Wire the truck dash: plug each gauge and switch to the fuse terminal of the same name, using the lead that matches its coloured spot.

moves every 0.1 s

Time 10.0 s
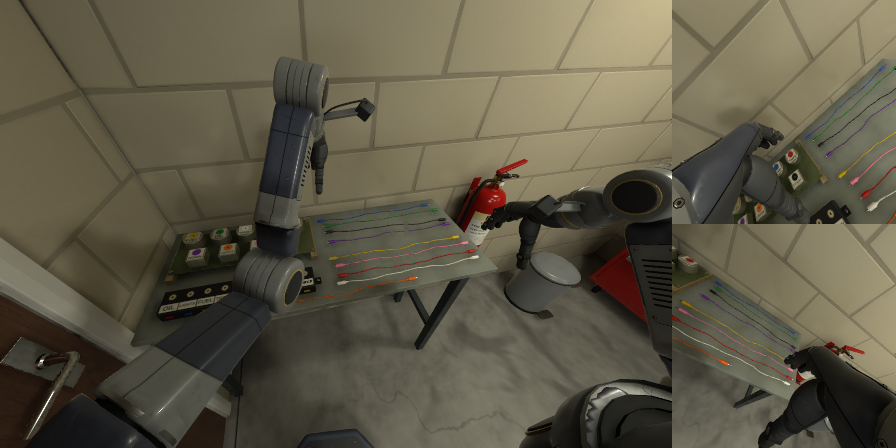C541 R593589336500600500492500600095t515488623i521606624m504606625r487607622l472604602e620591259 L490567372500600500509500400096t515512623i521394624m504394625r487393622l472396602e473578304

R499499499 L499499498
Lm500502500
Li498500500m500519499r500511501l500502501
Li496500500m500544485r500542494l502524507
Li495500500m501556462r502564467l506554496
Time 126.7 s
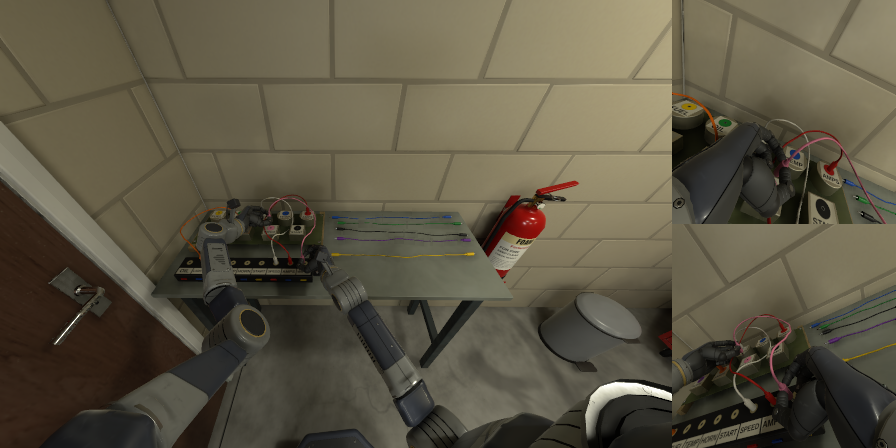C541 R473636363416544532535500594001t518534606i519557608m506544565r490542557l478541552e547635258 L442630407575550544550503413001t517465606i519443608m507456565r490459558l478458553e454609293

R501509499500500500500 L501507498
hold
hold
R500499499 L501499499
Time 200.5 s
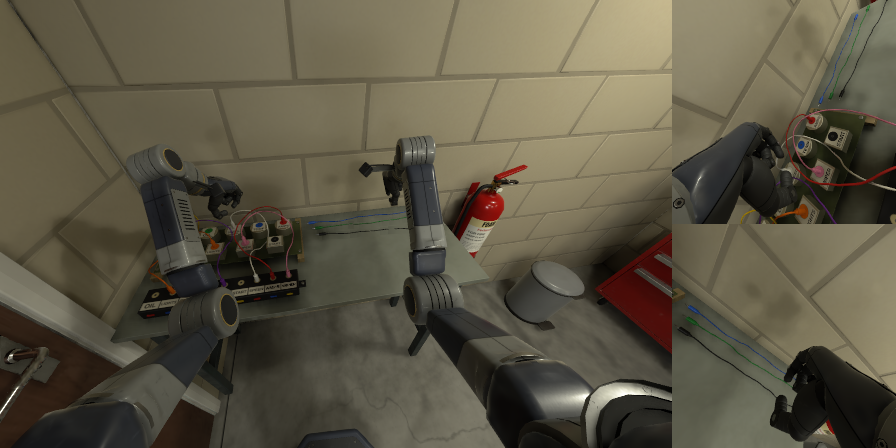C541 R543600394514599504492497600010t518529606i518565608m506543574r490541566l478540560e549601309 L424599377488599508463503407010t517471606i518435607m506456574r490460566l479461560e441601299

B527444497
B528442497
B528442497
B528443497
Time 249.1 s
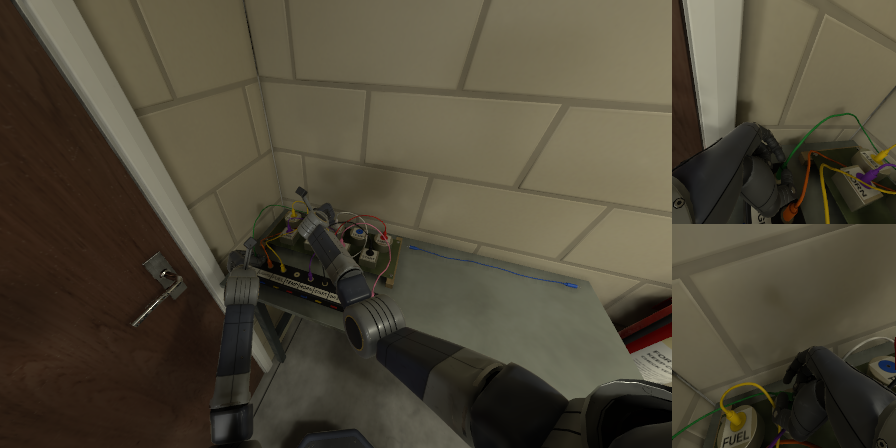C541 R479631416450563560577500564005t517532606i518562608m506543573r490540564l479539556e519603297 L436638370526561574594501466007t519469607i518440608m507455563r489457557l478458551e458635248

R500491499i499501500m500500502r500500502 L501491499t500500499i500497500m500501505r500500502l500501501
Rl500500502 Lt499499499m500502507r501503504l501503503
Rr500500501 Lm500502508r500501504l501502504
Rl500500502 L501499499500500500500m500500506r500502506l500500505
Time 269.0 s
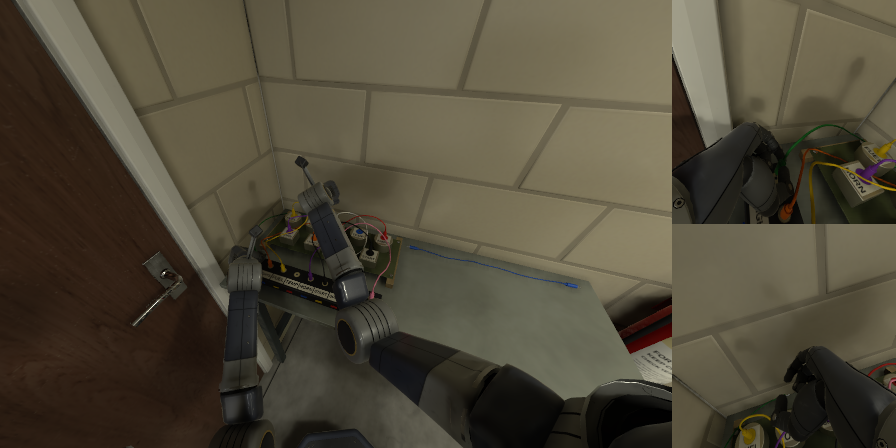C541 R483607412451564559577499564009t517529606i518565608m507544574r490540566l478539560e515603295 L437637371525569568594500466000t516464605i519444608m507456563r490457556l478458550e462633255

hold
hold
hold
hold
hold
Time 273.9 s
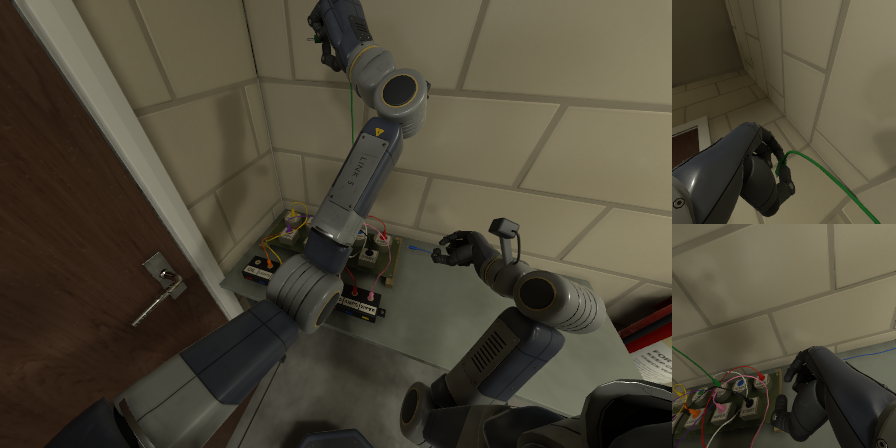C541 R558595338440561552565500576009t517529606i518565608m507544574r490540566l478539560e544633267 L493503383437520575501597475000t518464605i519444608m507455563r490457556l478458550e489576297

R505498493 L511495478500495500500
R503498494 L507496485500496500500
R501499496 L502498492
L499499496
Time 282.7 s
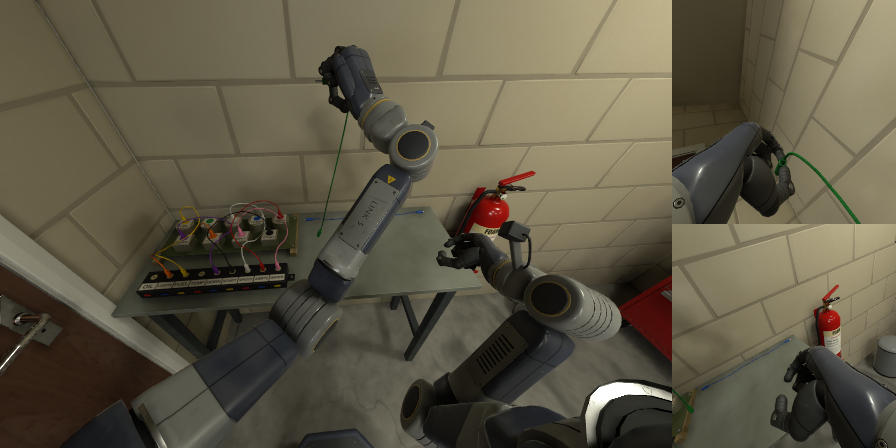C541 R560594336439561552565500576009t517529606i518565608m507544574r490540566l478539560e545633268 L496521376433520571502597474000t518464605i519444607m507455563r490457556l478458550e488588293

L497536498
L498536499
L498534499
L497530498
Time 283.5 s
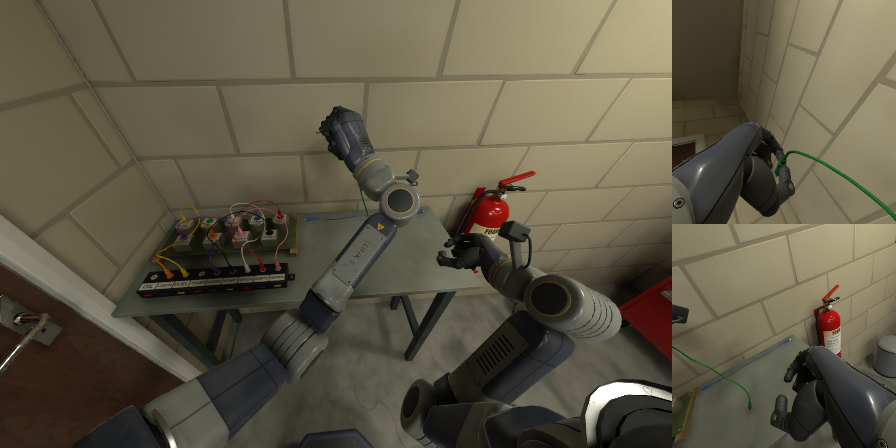C541 R560594336440561552565500576009t517529606i518565608m507544574r490540566l478539560e545633268 L495542376433520571502597474000t518464605i519444607m507455563r490457556l478458550e482603288

hold
hold
hold
hold
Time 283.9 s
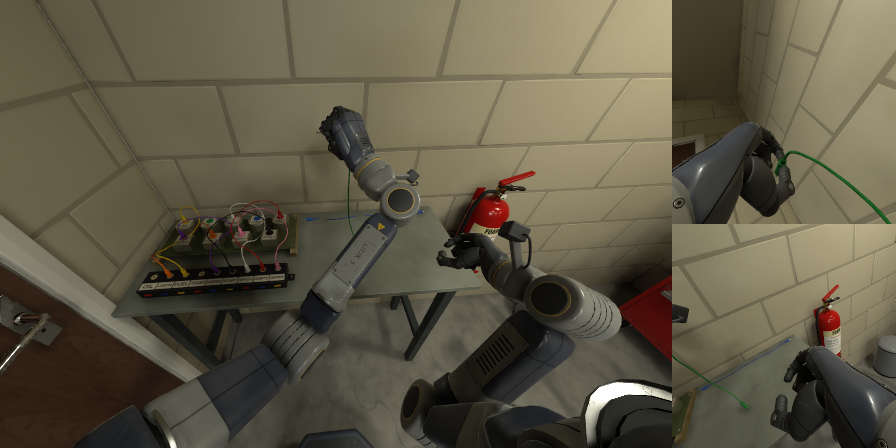C541 R560594336439561552565500576009t517529606i518565608m507544574r490540566l478539560e545633268 L495542376433520571502597474000t518464605i519444607m507455563r490457556l478458550e483603288

hold
hold
hold
hold
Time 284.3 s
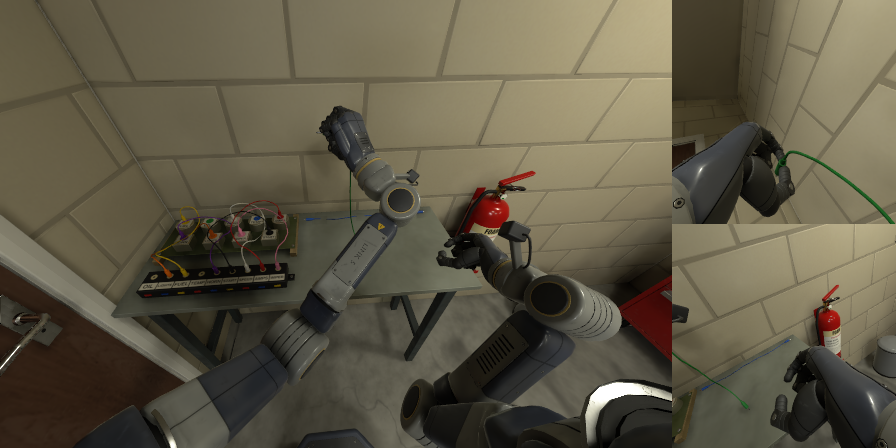C541 R560594336439561552565500576009t517529606i518565608m507544574r490540566l478539560e545633268 L495542376433520571502597474000t518464605i519444607m507455563r490457556l478458550e483603288

hold
hold
hold
hold
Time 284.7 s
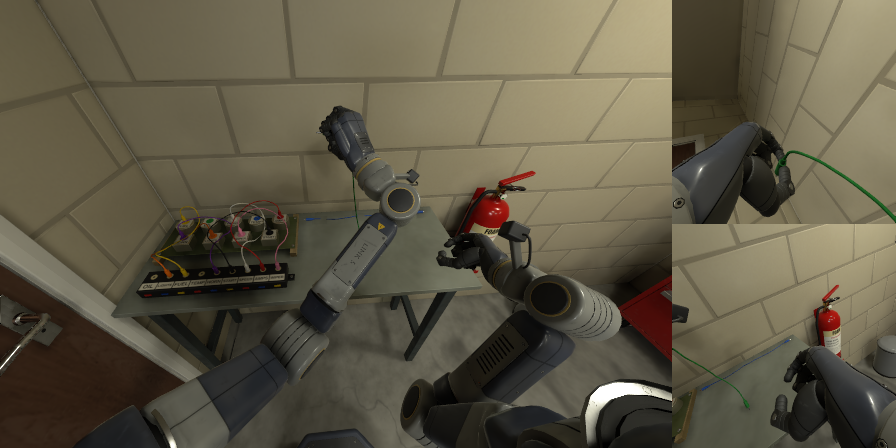C541 R560594336439561552565500576009t517529606i518565608m507544574r490540566l478539560e545633268 L495542376433520571502597474000t518464605i519444607m507455563r490457556l478458550e483603288

hold
hold
hold
hold
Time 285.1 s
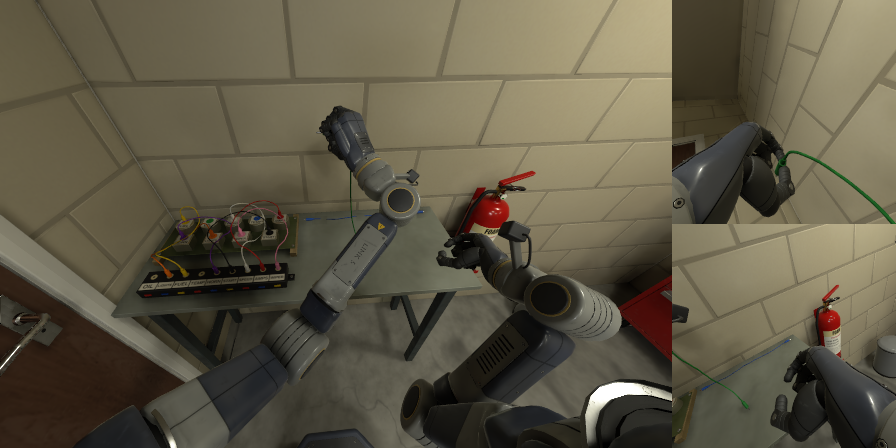C541 R560594336439561552565500576009t517529606i518565608m507544574r490540566l478539560e545633268 L495542376433520571502597474000t518464605i519444607m507455563r490457556l478458550e483603288

hold
R498502507497501498500t500499500i500501500
R497505516494503496500
R498508527492505495500
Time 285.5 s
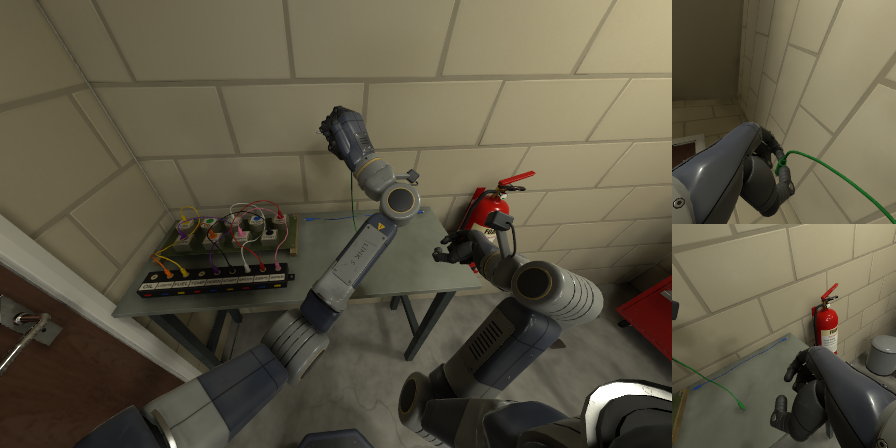C541 R560596340442565550566502575010t517529606i518565608m507544575r490540566l478539560e544631271 L495542376433520571502597474000t518464605i519444607m507455563r490457556l478458550e483603288

R499511535489506494500
R495513543486508492500
R489515548484509490500
R481515550483509489500
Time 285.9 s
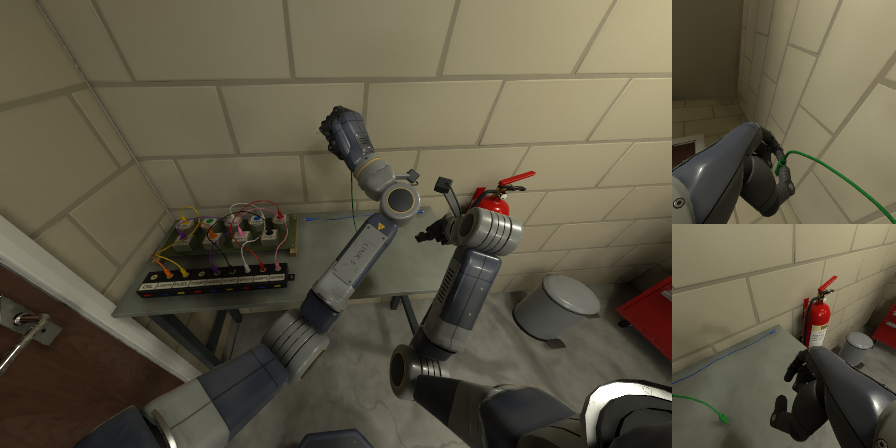C541 R558604361458582538576509564011t517528606i518566608m507544575r490540566l478539560e540625283 L495542376433520571502597474000t518464605i519444607m507455563r490457556l478458550e483602288

R473518548484509489500
R468531537488508491500
R466544525492506494500
R466551511496503497500 L499499497
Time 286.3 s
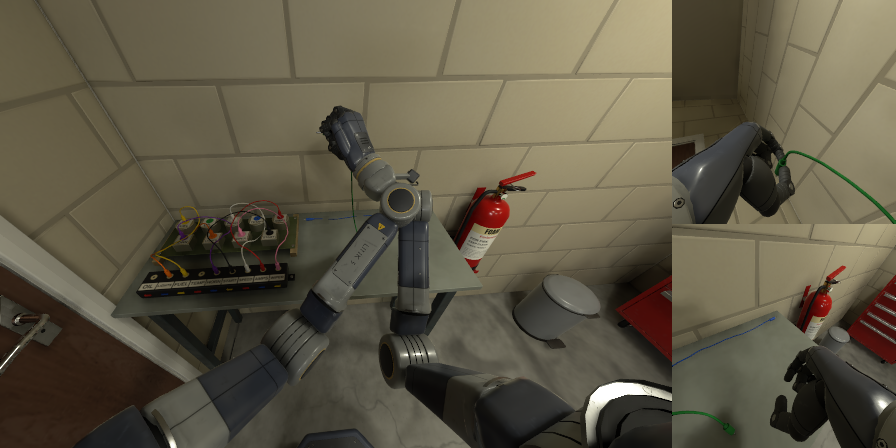C542 R545620375471592527583510555011t517528606i518566608m507544575r490540566l478539560e535621288 L495542375433521571502597474000t518464605i519444607m507455563r490457556l478458550e483603288

R466552501
R465546499
R464537501
R469527502
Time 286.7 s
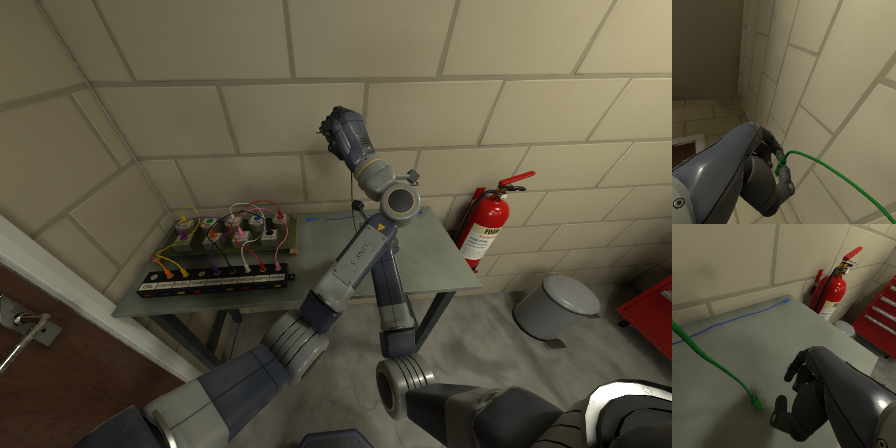C541 R531637376472592527583510554011t517528606i518566608m507544575r490540566l478539560e534626279 L495542375433520571502597474000t518464605i519444607m507455563r490457556l478458550e483603288

R478518503
R489509502
hold
hold
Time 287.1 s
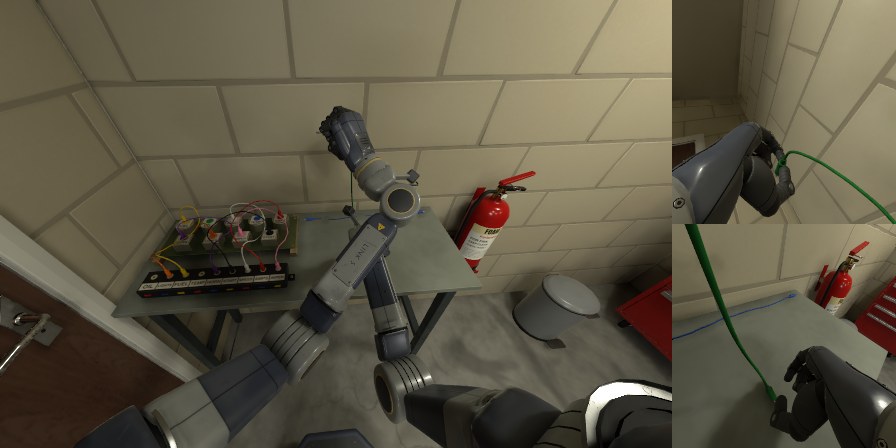C541 R525642377472592527583510554011t517528606i518566608m507544575r490540566l478539560e533626278 L495542375433520571502597474000t518464605i519444607m507455563r490457556l478458550e483603288

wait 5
R500499499
hold
hold
R498504502498501500500
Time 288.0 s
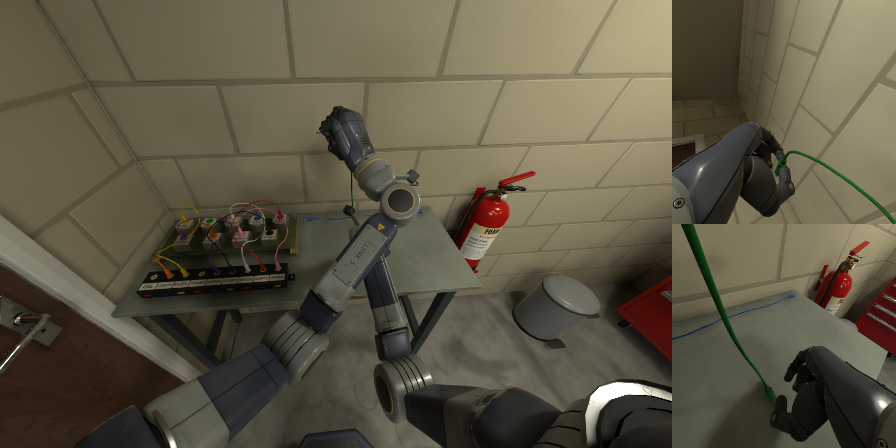C541 R525642377471592527583510554011t517528606i518566608m507544575r490540566l478539560e533626278 L495542375433520571502597474000t518464605i519444607m507455563r490457556l478458550e483603288

R496509504496501501500
R496511505495501501500
R496511505496501501500
R495511505498501500500
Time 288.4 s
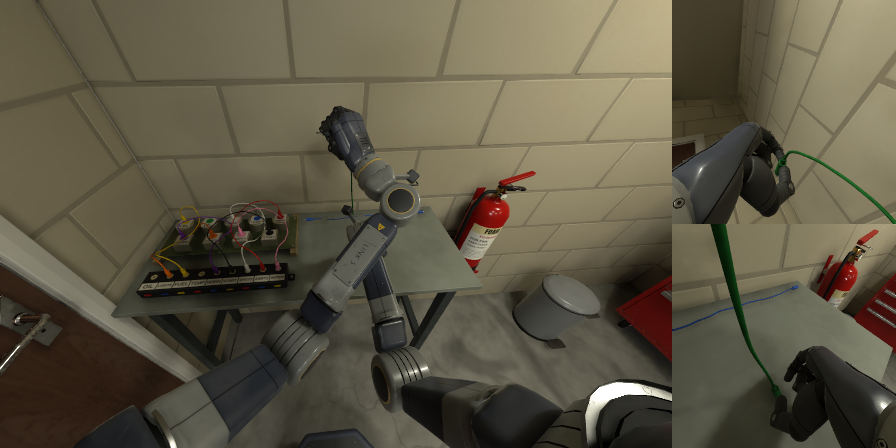C541 R524647379471593521584515552011t517528606i518566608m507544575r490540566l478539560e531624281 L495542375433521571502597474000t518464605i519444607m507455563r490457556l478458550e483603288

R495511503
R497506501
hold
hold
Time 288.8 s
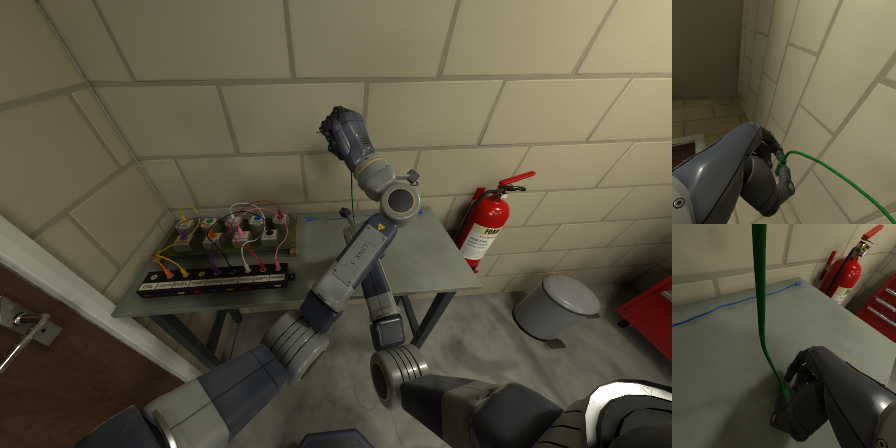C541 R523650380471593521584515552011t517528606i518566608m507544575r490540566l478539560e531623282 L495542375433520571502597474000t518464605i519444607m507455563r490457556l478458550e483603288

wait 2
R499500499t500505500i500495500
hold
R499500498i500495500
Ri501495500
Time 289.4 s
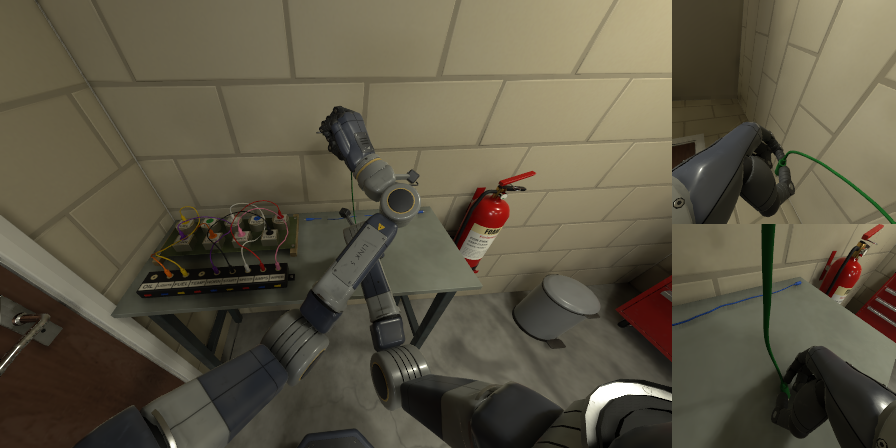C541 R523651380471593521584515552004t517533607i518561608m507544575r490540566l478539560e531623282 L495542375433520571502597474000t518464605i519444607m507455563r490457556l478458550e483603288

R499499499t500501500i501495500
Rt500501500i501495500
Rt500498499i500499499
Rt500502498i500498498m500500499r500500499l501500499 L499499498500500499500
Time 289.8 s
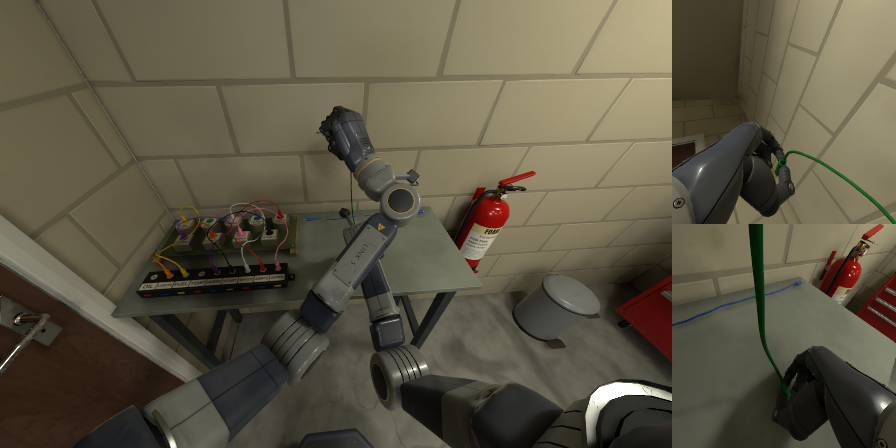C541 R522651380471593521584515552002t517533607i519557608m507544575r490540566l478539560e531623282 L495542375433520571502597474000t518464605i519444607m507455563r490457556l478458550e483603288

R501496498t501505497i501495497m500500497r500500497l501500497 L497500497499501496500
R503491497501499501500t501508497i501494497 L494501495499502492500
R506486495503499502500t501506497m500500497r500500497l501500497 L490503491498504486500
R508483493504498502500t501507497i501493497m500500497r500500497l501500497 L486504488496505481500
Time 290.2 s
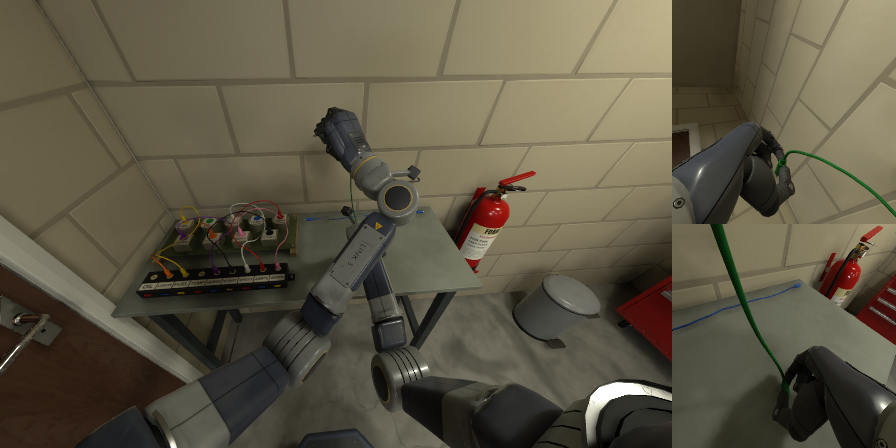C542 R524647379469593522584515553001t518534605i519557607m507544572r490540563l479539557e532624281 L493544374438530573514595472000t518464605i519444607m507455563r490457556l478458550e484603286

R511478491505497502500m500500497r500500497 L483505486495506476500
R514474490507497503500m500500497r500500497l500500498 L480507486495507473500
R516472488508496504500i501492496m500500497r500500497l500500498 L479508485495507472500
R518470487508495504500 L478508485495507471500
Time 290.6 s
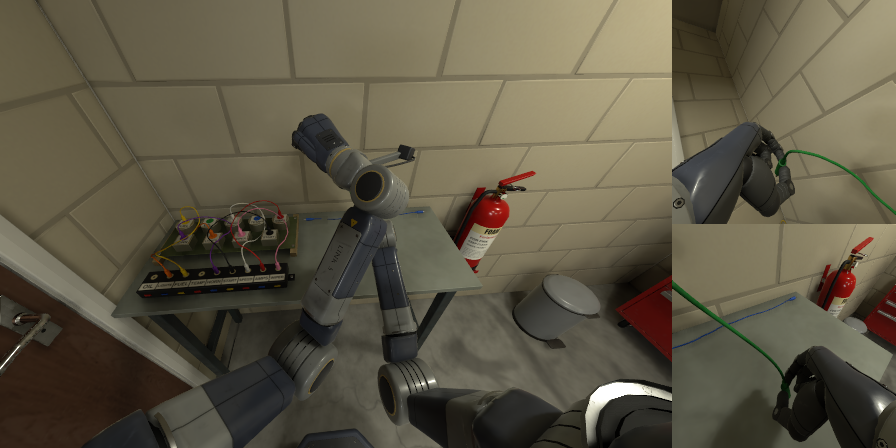C541 R530636376464588529580513558001t518535606i519557608m507544568r491540560l479539554e535627277 L486548368464556575546581462000t518464605i519444607m507455563r490457556l478458550e487604283

R519470487509495504500m500500497r499501498l500501498 L478509485495507471500
R520470487509495504500 L478513486495507472500
R519470487509495504500m500500497r499501498 L480527487495507474500
R519470487509495504500 L481541488495507476500
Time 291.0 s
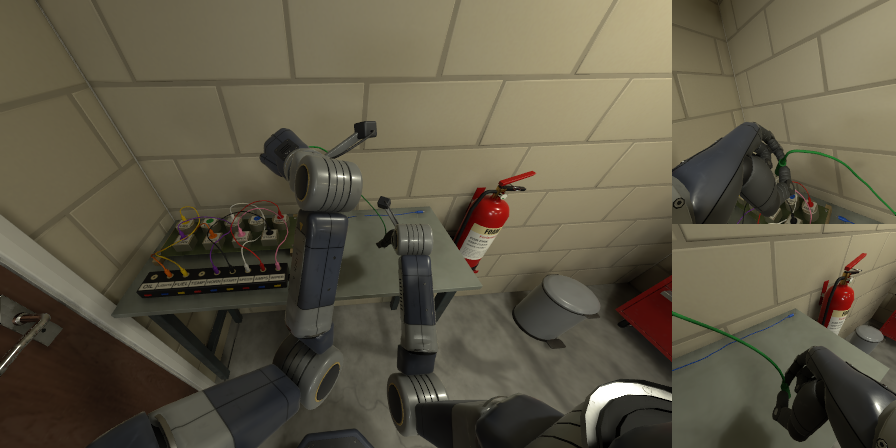C541 R537625371457582537575510565001t518535606i518556608m507544565r490540558l479540552e539630273 L479554363495568573568556452000t518464605i519444607m507455563r490457556l478458550e489606280

R519470487509495504500m500501498r500501499l500501499 L482548489496506478500
R519471487509495504500 L484550490496505480500e488527476
R517473488509496504500 L485550490496505481500
R516475489508496504500r500502499l500501500 L486549490496505481500
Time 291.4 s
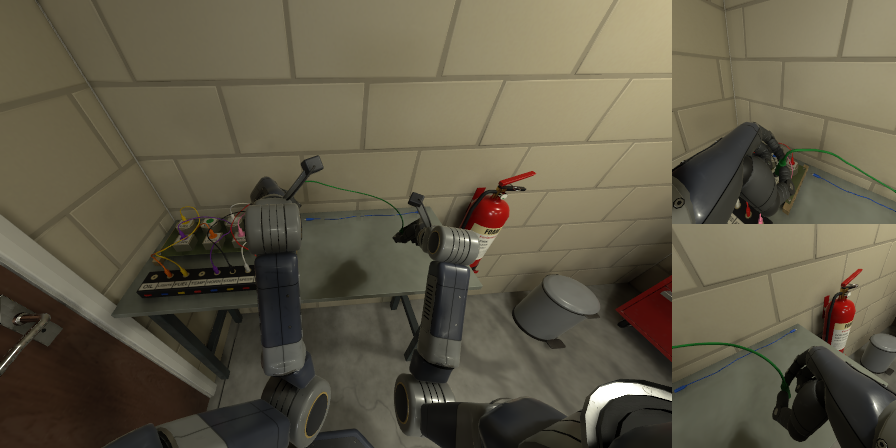C541 R547610366448573545569504572001t518535606i518556608m507545563r490541557l478541551e542631272 L472578358528569567577525442000t518464605i519444607m507455563r490457556l478458550e483619269

R514477490507496503500 L487546491496504483500
R512480491506497503500 L488540493497503485500
R510484493505498503500 L490532494498503488500
R508488494504498502500 L493524495498503491500
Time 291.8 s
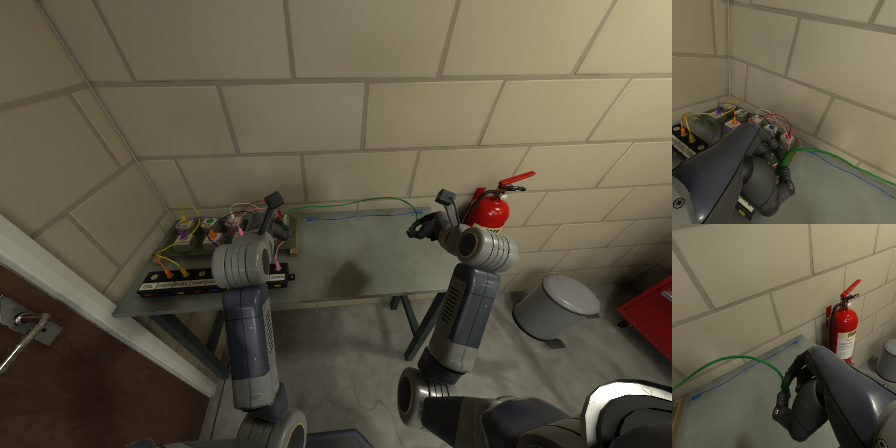C541 R552601363443566549566500576001t518535606i518556608m507545563r490543556l478542551e544630274 L468596355547563562577504437000t518464605i519444607m507455563r490457556l478458550e474628259

R504493496 L496513496499501495500
hold
hold
hold
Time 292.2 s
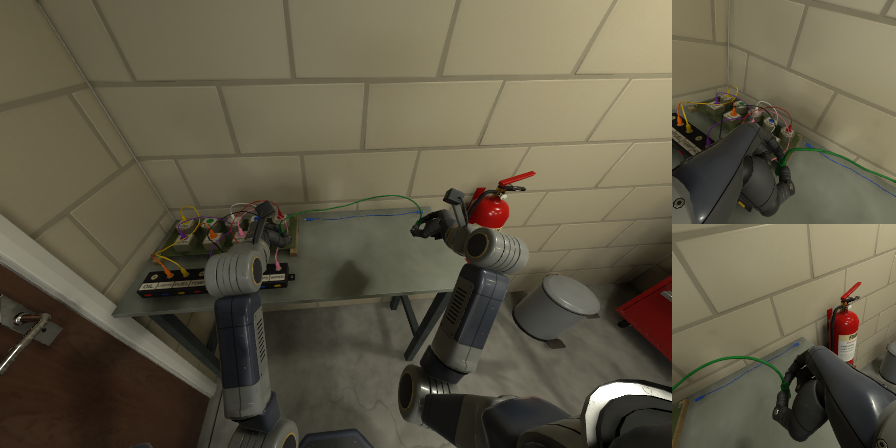C541 R553600362442564550565500576001t518535606i518556608m507545563r490543556l478542551e544630275 L467600354551561561577500436000t518464605i519444607m507455563r490457556l478458550e471630256

hold
hold
hold
hold
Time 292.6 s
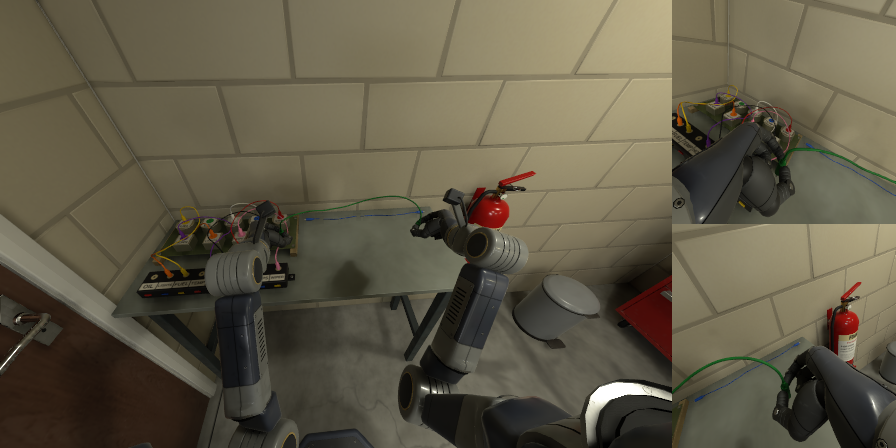C541 R553600362442564550565500576001t518535606i518556608m507545563r490543556l478542551e544630275 L467600354551561561577500436000t518464605i519444607m507455563r490457556l478458550e471630257

L501500499
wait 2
L499499499
hold
R499499500 L500499500
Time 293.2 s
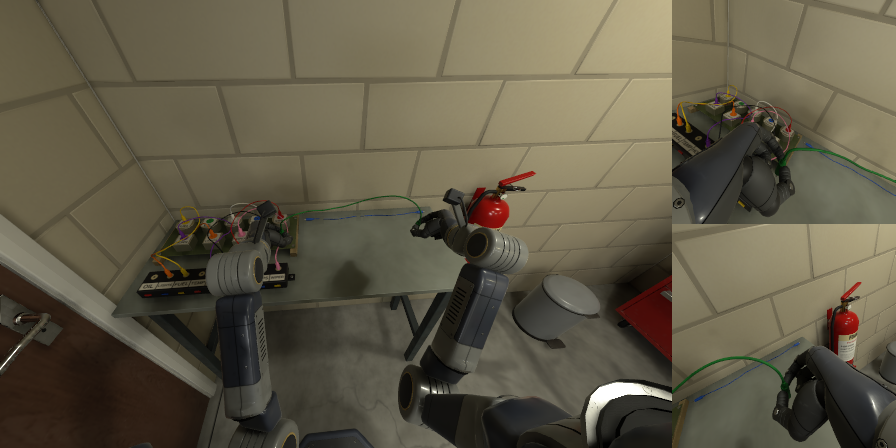C541 R553600362442564550565500576001t518535606i518556608m507545563r490543556l478542551e544630275 L468600354551561561577500436000t518464605i519444607m507455563r490457556l478458550e471630257

R494499506500498500500 L500499504500502500500
R487499513500495500500 L499499508499503500500
R479499521500492500500 L499499513499504500500
R473500528500490500500 L500500517499505501500
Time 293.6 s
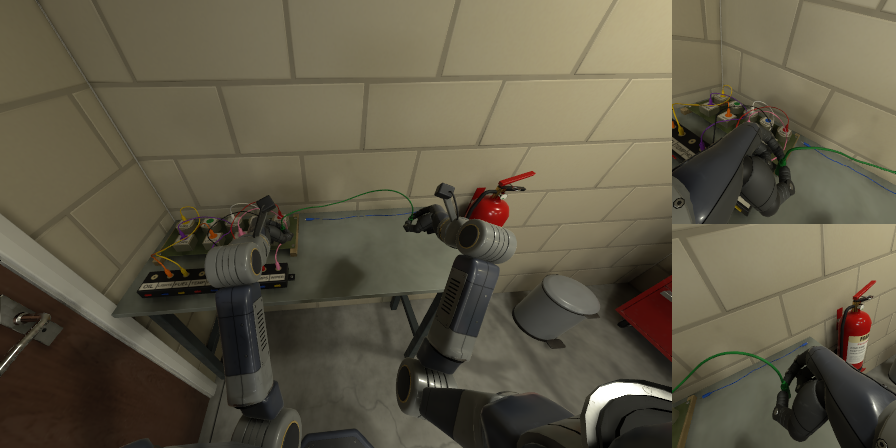C541 R548599368438564545559500581001t518535606i518556608m507545563r490543556l478542551e543628279 L468600358553562558574500433000t518464605i519444607m507455563r490457556l478458550e473628261

R469500533500488500500 L500499519499505502500
R466499535500487500500 L500499520499506501500
R469498532501489500500 L499499518499506501500
R473499527501490500500 L499499516500505501500
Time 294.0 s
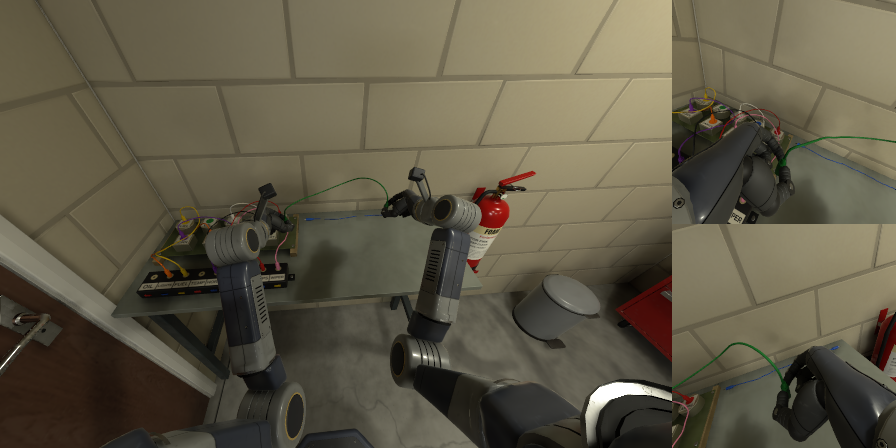C541 R534600382431565533543500590001t518534606i518556608m507545563r490543556l478542551e541622288 L468600367557564552568500426000t518464605i519444607m507455563r490457556l478458550e474624268

R479499521500492500500 L500499513500504501500
R484498516500494500500t500506498i502492495 L500498510500503501500
R491499508 L500498505
L500499501500500500500
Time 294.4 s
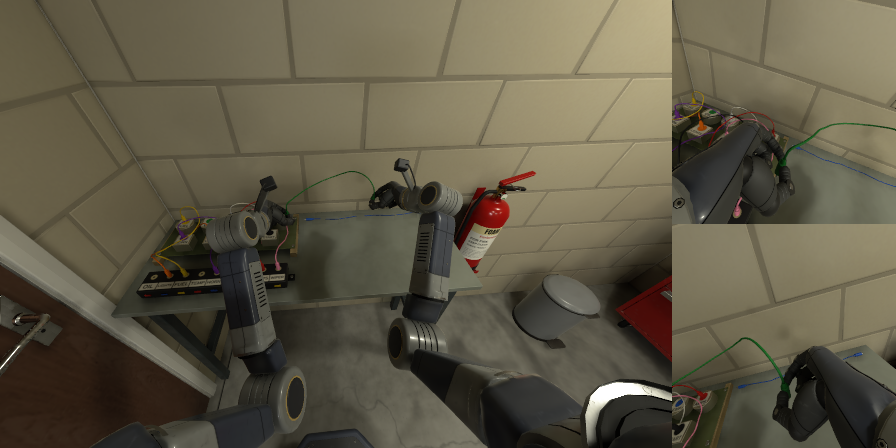C542 R526600390428565526534500594001t518534606i519556608m507545563r490543556l478542551e540618293 L468600372558565549564500423000t518464605i519444607m507455563r490457556l478458550e474621272

Rt500505498i501493496
Rt500503499i500495497
Rt500502500i500496498m500500501
Rr500500501l501500501
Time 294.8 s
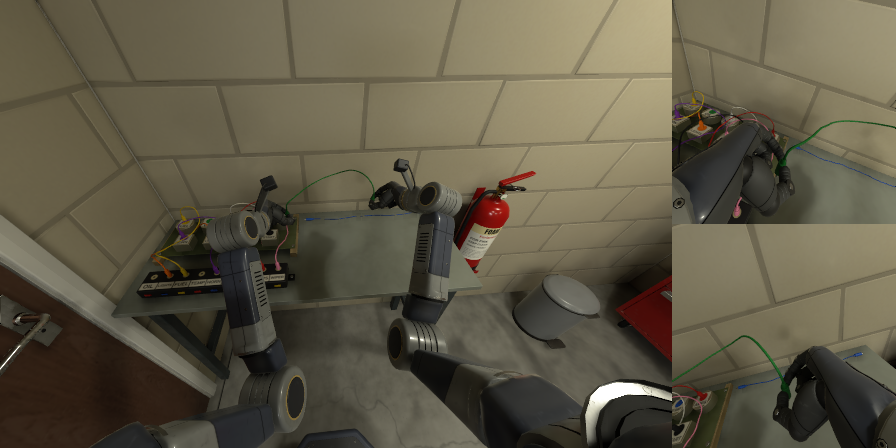C541 R526600390428565526535500594001t517534606i519556608m507545563r490543556l478542551e540618293 L468599372558565549564500423000t518464605i519444607m507455563r490457556l478458550e474621273

Rm500499502
hold
hold
hold
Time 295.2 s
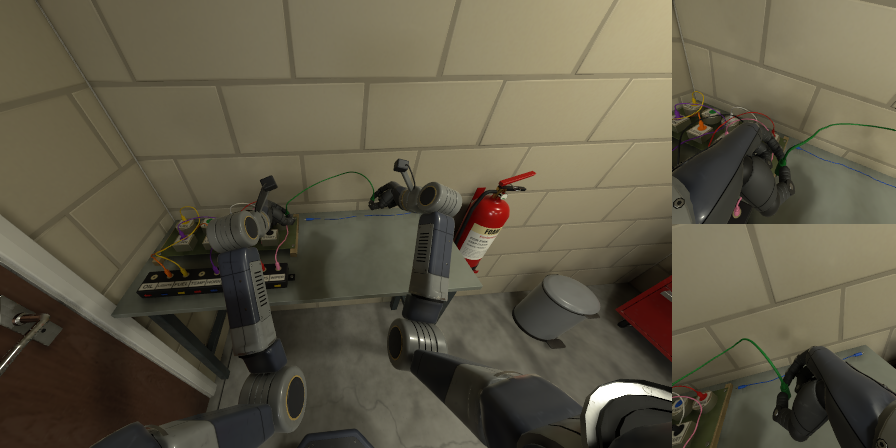C541 R526600390428565526535500594001t517534607i519556608m507544565r490543557l479542552e540618293 L468599372558565549564500423000t518464605i519444607m507455563r490457556l478458550e474621273

hold
hold
hold
B501498504
B504495513
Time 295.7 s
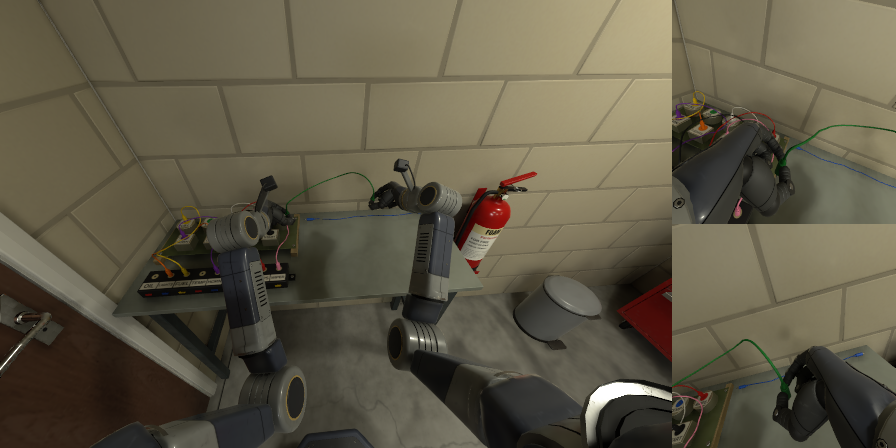C541 R527599390428565526535500594001t517534607i519556608m507544565r490543557l479542552e541618293 L468599372558565549564500423000t518464605i519444607m507455563r490457556l478458550e474621273

B507491523
B509487532
B512483541
B515480549
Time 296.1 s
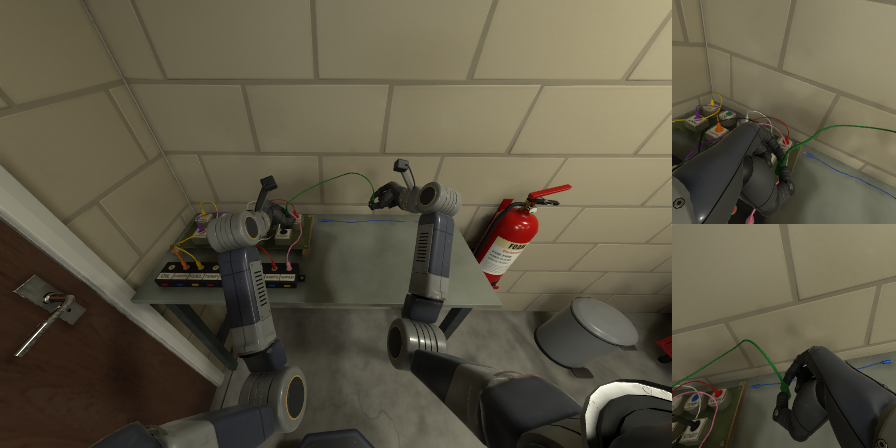C541 R526600390428565526535500594001t517534607i519556608m507544565r490543557l479542552e541618292 L468599372558565549564500423000t518464605i519444607m507455563r490457556l478458550e474621273

B517478556
B519476563
B521473569
B522471573
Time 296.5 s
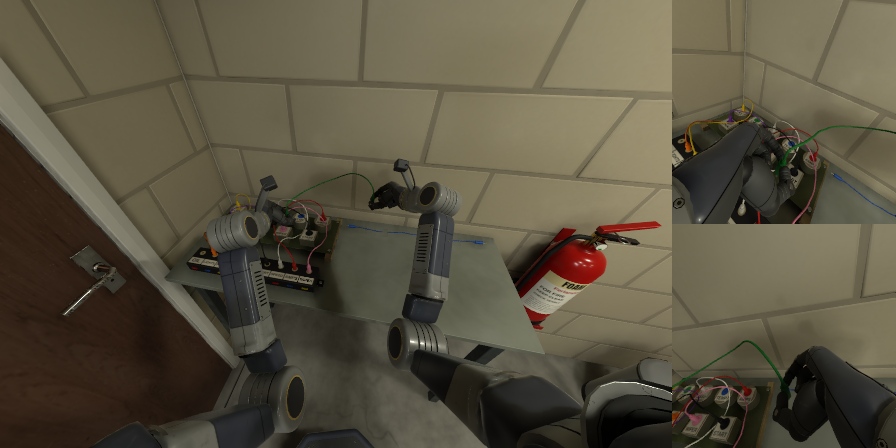C541 R526600390428565526535500594001t517534607i519556608m507544565r490543557l479542552e541618291 L468599372558565549564500423000t518464605i519444607m507455563r490457556l478458550e474621273

B523471575
B524470577
B525470578
B524470578
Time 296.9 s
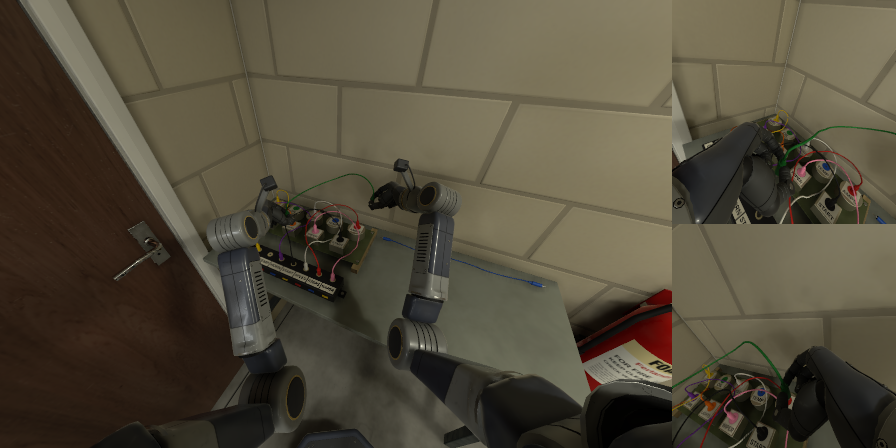C541 R526600390428565526535500594001t517534607i519556608m507544565r490543557l479542552e541618291 L468599372558565549564500423000t518464605i519444607m507455563r490457556l478458550e473621272

B523471576
B522472574
B521473569
B520475564
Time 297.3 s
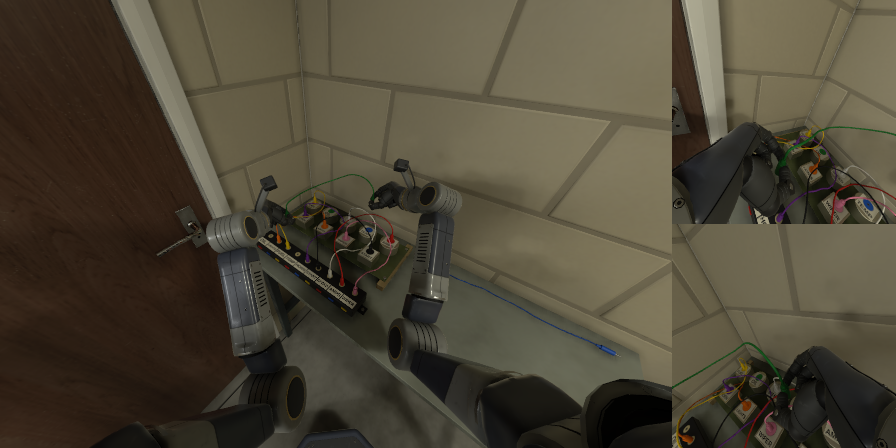C541 R526600390428565526535500594001t517534607i519556608m507544565r490543557l479542552e540618291 L468599372558565549564500423000t518464605i519444607m507455563r490457556l478458550e473621272

B518477557
R499499499t501504498i501497498r500499501l500499501 B515480550
B512484542
B509487533
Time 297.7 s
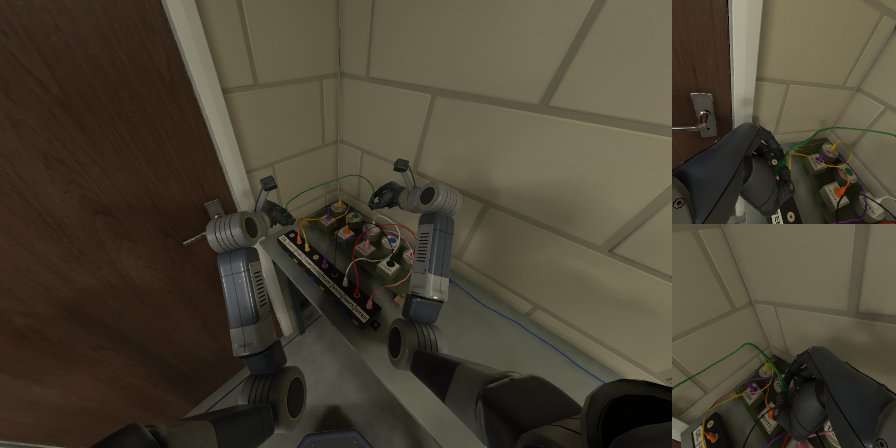C542 R526600389428565526535500594001t518534607i519557608m507544565r490542558l478541553e540618291 L468599372558565549564500423000t518464605i519444607m507455563r490457556l478458550e473621272

B507490524
B504494515
hold
hold
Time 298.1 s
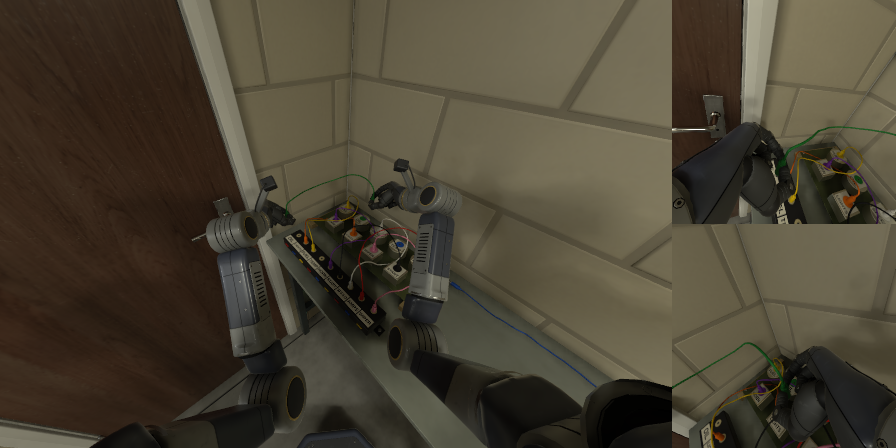C542 R526600389428565526535500594001t518534606i519557608m507544565r490542558l478541553e540618293 L468600372558565549564500423000t518464605i519444607m507455563r490457556l478458550e473621272

hold
hold
hold
hold
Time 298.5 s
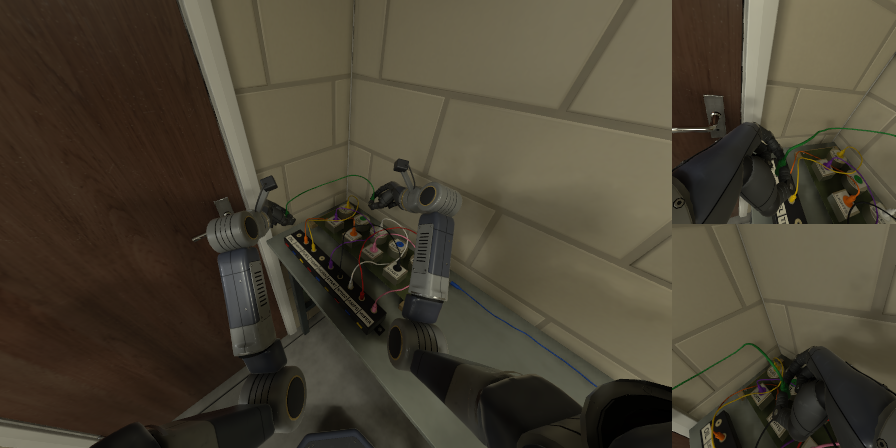C541 R526600390428565526535500594001t518534606i519557608m507544565r490542558l478541553e540618293 L468600372558565549564500423000t518464605i519444607m507455563r490457556l478458550e474621273

hold
hold
R499499500 L499500500
R499502508 L498503508
R499506518500500499500 L496508518501500500500
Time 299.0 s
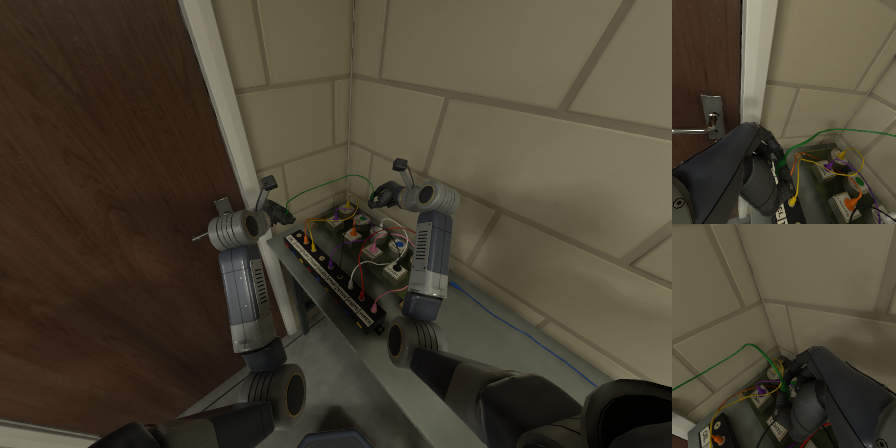C541 R526601393428565526535500594001t518534606i519557608m507544565r490542558l478541553e540617294 L468601375558565549564500423000t518464605i519444607m507455563r490457556l478458550e474621274

R499510530500500498500 L494513530502500499500
R499512540499500497500 L492518540503501499500
R499516548499501497500i500496498 L490525546503501499500
R498522550500501497500t500505498r500501499l500501499 L490532545503500499500
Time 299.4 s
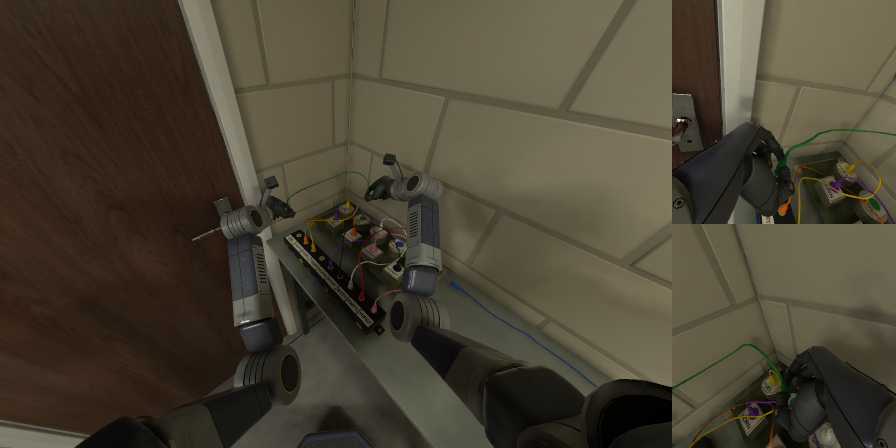C541 R526608411431568525534500594001t518534606i519556608m507544565r490542558l478541553e542609302 L464610393560562550563502422000t518464605i519444607m507455563r490457556l478458550e471618279

R499533536t501505497i501495497m500501499 L493542529
R500541517t501506497i501494497r500501498 L497548511
R500540505t501507497i501493497m500501498l500500499 L500545500
R500534499i501493496 L500537498
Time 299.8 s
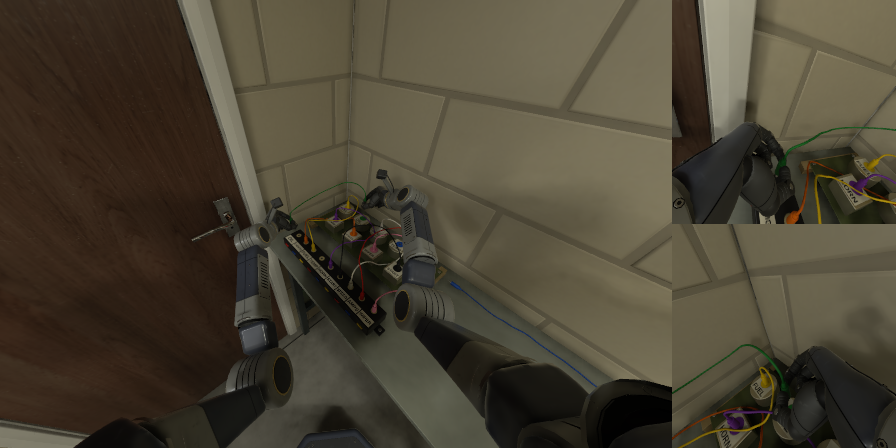C542 R525624419432569525534500594001t518534606i519556608m507545563r490543556l478542551e544605305 L463630399560562551563503423000t518464605i519444607m507455563r490457556l478458550e467620278

R500527498500501499500t500506498i501494497 L499529498
R500520499t500503499i501496498 L499521499
R500509499i500497499m500500501 L500511499
R500502498r500500501l501500501
